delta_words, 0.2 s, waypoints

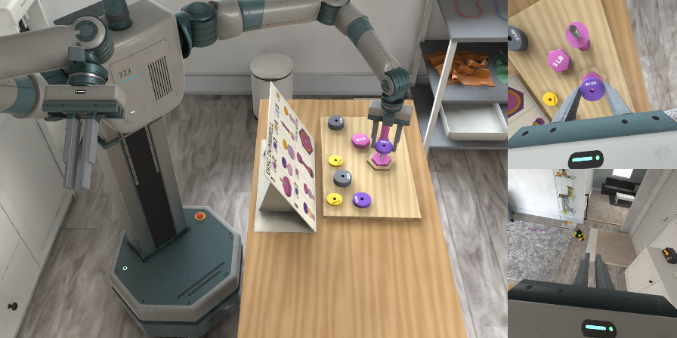R -329 622 582, -5 51 -86, -100 -1 5, 14. L 373 1194 1235, 0 100 0, 95 0 -31, 57. Base. Camera 1290, -4 72 69, 100 5 0

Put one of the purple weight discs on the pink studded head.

R right 0 L left 1 down 3 away 1 tipaway 0 close 10 B500500500
